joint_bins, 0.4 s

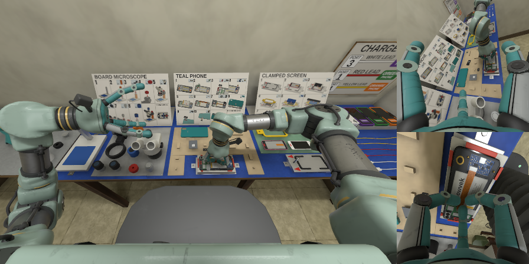R joints 80 27 -99 114 -134 98 72, 411 -83 44, 0 0 -100, -97 23 0, 11, tips 0 -13 133, 11 6 133, -13 7 133. L joints 26 41 10 133 -106 91 -129, 404 168 331, 36 -90 -26, -93 -38 3, 142, tips 0 82 147, 71 -41 147, -71 -41 147. Torso joints 331. Base. Head 0 49. Camera 104 1 599, 66 0 -75, 0 -100 0

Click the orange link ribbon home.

125 129 126 127 126 124 123 0 128 133 128 123 125 127 131 125 128 128 128 128 128 128 128 128 255 128 128 128 128 128 128 128 128 128 128 128 128 128 128 128
